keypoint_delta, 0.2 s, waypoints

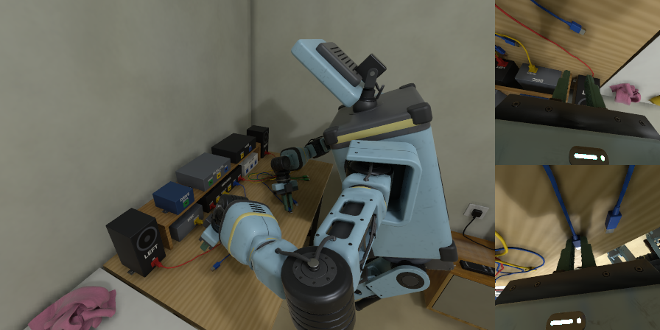R 184 689 831, 17 87 -47, 94 0 35, 13. L -134 567 515, -44 87 23, -46 0 -89, 28. Base. Camera 706, -1 48 88, 100 1 0

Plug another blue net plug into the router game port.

R500493500512500504488500496 B500500500
